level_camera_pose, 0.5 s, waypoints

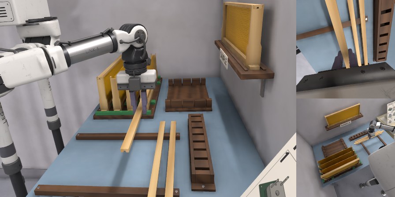R -49 310 702, 0 100 0, 99 0 -13, 18. Base. Camera 458, -3 36 93, 100 7 0
R488578426500600500599500487018 B500500500

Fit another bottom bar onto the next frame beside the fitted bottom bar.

R485565453500600500599500487000
